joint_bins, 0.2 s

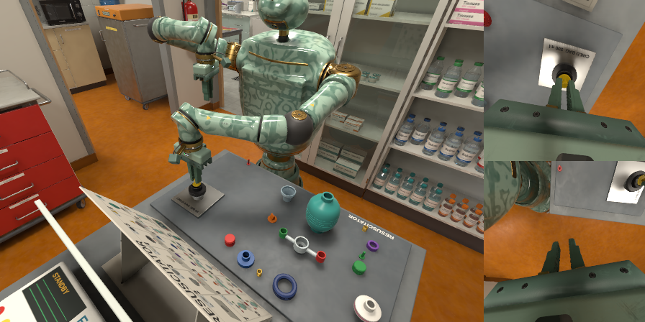R joints 125 43 -87 132 -100 113 -58, 333 -149 271, 0 0 -100, 94 34 0, 18. L joints 91 6 -82 67 117 -114 -79, 559 9 107, 0 0 -100, 6 -100 0, 11. Torso joints 287. Base. Camera 925 489 625, -62 -49 -61, -63 77 2

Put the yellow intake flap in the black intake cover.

128 128 128 128 128 128 128 42 125 127 128 126 124 131 125 19 128 128 128 128
